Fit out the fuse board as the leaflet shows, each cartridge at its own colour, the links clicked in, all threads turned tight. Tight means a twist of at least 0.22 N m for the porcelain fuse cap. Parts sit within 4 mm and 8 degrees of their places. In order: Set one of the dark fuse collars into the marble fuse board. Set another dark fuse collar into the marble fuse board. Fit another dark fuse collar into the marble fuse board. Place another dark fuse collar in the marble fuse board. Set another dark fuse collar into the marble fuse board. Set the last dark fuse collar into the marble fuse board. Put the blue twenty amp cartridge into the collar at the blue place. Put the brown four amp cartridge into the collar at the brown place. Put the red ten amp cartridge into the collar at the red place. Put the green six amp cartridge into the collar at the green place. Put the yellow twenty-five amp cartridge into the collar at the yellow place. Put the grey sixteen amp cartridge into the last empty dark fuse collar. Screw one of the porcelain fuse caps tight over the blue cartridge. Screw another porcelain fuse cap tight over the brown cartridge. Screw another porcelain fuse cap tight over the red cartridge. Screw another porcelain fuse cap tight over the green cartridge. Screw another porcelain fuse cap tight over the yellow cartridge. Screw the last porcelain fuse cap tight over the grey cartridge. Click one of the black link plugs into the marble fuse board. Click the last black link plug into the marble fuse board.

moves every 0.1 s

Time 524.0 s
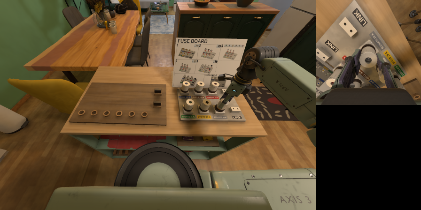C553 R586608337500600500435500424041e587551247 E501553

R501501500500560500500
R501501500500559500500
R500501499500560500500
R500501499500560500500e497491499
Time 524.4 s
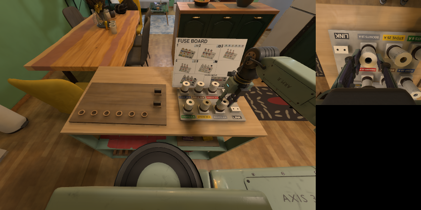C553 R587608337500600500400500510041e586545247 E501553

R500501499500561500500e500500499
R500501499500559500500
R500501499500559500500e501503499
R500501499500560500500e501503499
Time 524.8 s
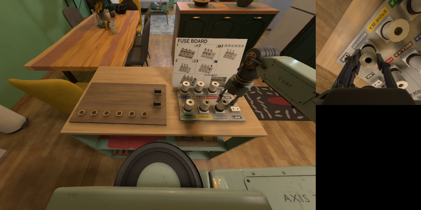C553 R587608337500600500442500581041e585544246 E501553

R500501499500560500500
R499501499500559500500e500500499
R499501499500560500500e501502499
R499501499500561500500e501503499
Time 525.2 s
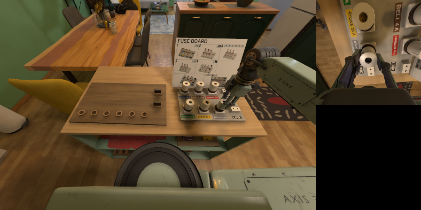C553 R587608336500600500524500597041e585544246 E501553

R499501499500559500500e501503499
R499501500500559500500
R499501500500555500500
R499501500500536500500
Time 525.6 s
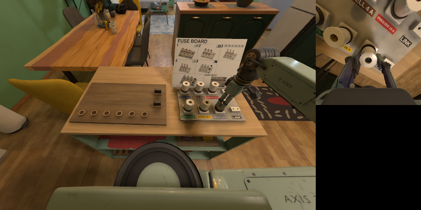C553 R587609336500600500588500547041e585542246 E501553

R500501500500514500500
hold
hold
R500501500500494500510
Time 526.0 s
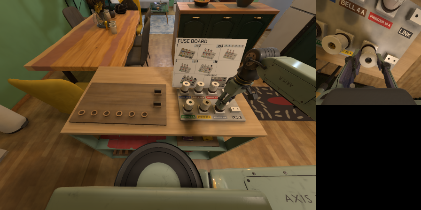C553 R587609336500600500593500536041e584541246 E501553

R500501500500485500509
R499501500500468500500
R500500501500452500500e506517499
R500500501500443500500
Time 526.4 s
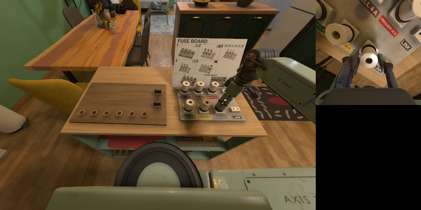C553 R587609336500600500578500563050e585545246 E501553

R500500501500440500500
R500500500500441500500
R500500500500440500500
R500500500500440500500
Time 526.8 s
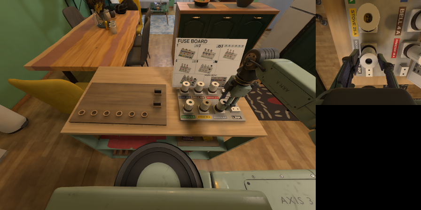C553 R587609336500600500494500600050e587551246 E501553

R500500500500442500500
R500500500500441500500
R500500500500442500500
R500500500500442500500
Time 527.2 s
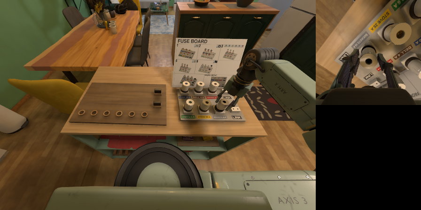C553 R587609336500600500422500563050e588555246 E501553

R500500500500441500500
R500500500500441500500
R500499500500441500500
R500500500500441500500e502512502
